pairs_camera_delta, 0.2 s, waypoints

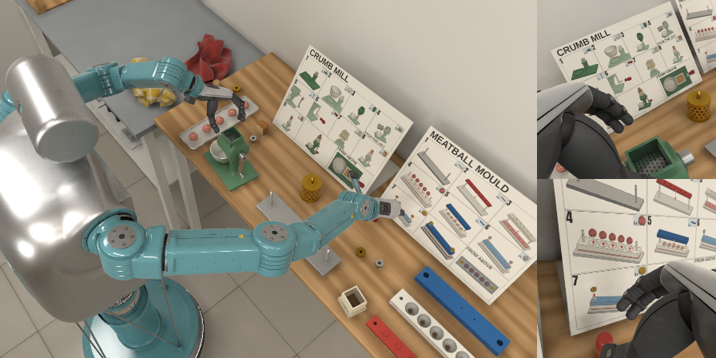R 323 85 1398, 3 13 99, 99 9 -5, 41, tips 15 19 124, 23 75 125, 6 74 125. L -114 -161 1392, 23 79 56, -82 47 -32, 66, tips 15 -6 124, 24 -87 126, 6 -87 125. Base. Camera 2150, 1 -56 -83

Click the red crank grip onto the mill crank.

R: position x=+1 y=+5 z=+14 grip=-3 thumb thumb_x=+0 thumb_y=+2 thumb_z=+0 index index_x=+0 index_y=-2 index_z=+0 middle middle_x=+0 middle_y=-2 middle_z=+0 | L: position x=+0 y=+0 z=+0 rotation rx=-0.1 ry=-0.1 rz=+0.0 grip=+1 thumb thumb_x=+0 thumb_y=+0 thumb_z=+0 index index_x=+0 index_y=+0 index_z=+0 middle middle_x=+0 middle_y=+0 middle_z=+0 | base forward=+0 left=+0 turn_left=+0.0
